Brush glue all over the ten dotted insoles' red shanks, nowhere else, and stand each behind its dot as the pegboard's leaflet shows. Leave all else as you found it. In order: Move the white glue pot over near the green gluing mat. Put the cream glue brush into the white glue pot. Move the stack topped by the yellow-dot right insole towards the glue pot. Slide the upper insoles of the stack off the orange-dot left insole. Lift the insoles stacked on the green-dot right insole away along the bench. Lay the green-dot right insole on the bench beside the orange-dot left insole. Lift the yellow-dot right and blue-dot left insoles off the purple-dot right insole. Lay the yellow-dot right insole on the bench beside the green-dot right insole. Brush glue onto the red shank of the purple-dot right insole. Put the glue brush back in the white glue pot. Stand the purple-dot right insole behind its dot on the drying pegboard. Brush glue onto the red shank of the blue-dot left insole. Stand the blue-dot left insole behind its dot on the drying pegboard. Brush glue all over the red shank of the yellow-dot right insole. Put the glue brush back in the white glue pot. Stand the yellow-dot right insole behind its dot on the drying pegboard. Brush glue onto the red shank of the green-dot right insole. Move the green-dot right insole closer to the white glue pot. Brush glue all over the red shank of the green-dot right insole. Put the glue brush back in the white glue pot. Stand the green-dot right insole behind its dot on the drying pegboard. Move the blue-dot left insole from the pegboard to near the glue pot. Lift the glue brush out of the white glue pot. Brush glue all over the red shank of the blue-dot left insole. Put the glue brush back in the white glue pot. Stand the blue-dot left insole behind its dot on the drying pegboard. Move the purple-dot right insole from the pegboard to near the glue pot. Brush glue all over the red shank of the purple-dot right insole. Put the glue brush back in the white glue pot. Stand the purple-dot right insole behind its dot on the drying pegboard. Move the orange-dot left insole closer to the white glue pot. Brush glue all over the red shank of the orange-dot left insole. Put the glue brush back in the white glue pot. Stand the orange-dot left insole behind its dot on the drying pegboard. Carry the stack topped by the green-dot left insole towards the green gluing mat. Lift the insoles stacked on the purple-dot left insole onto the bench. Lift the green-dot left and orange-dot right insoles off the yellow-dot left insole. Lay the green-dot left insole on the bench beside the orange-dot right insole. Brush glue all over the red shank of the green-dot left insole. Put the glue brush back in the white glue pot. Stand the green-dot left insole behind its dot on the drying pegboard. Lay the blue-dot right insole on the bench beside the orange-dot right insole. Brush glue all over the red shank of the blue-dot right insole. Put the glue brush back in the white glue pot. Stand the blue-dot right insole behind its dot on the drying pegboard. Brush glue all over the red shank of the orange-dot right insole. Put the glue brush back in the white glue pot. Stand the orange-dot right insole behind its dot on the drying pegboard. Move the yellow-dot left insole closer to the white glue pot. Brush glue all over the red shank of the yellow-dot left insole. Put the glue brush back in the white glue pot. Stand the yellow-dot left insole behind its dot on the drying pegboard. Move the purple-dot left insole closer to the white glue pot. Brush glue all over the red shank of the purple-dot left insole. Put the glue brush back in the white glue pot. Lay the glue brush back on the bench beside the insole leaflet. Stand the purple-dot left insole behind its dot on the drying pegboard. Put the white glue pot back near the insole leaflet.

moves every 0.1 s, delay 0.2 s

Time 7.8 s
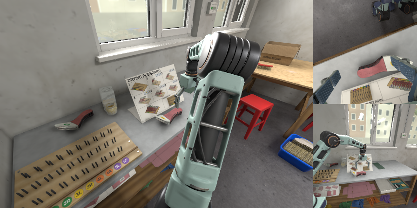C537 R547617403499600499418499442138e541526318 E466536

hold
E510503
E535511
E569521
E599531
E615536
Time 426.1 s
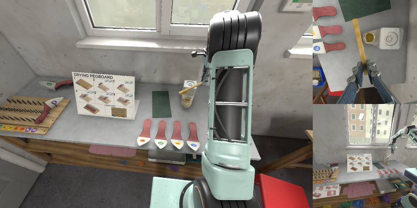C549 R575627402507600499495501600013e545534321 E506549

R499500505500500490500
R497500507500500486500
R497500508501500484500
R497500509501500482500
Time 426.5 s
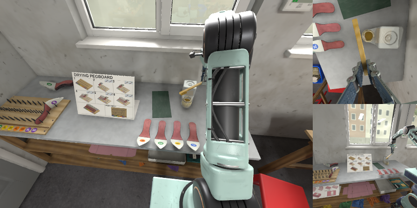C549 R575627403514599500495501600013e542534321 E506549

R496500509501500482500
R496500509501500482500
R497499509501500482500
R497499510501500482500
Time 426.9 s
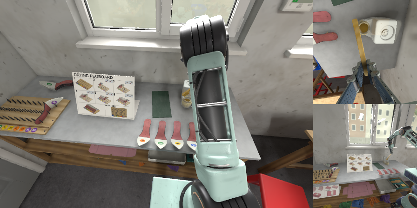C549 R574627406536593501495501600013e529537323 E506549

R496501509501500482500
R496506507501500485500
R495511505500500490500
R496519502500500495500
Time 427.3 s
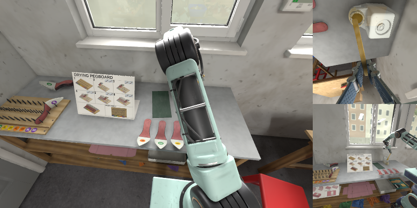C549 R572627410562578503495500600013e517545325 E506549

R497524501500500499500
R499523500500499503500
R501522500500499505500
R503521500500500506500
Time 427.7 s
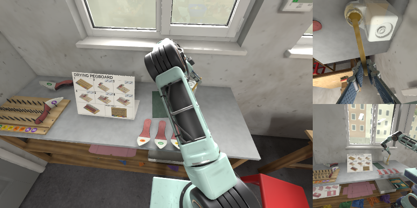C549 R570635412570572503495500600013e511553328 E506549

R503521500500500507500
R505518500500500508500
R506514500500500508500
R508511501500500508500
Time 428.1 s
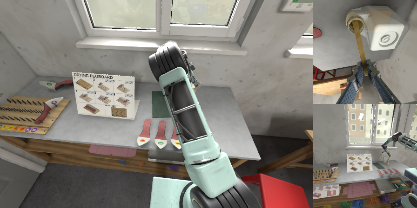C549 R571644412563577503495500600013e515554330 E506549

R508509501500500508500
R509509500499500508500
R509508500500499508500
R508507501500499507500
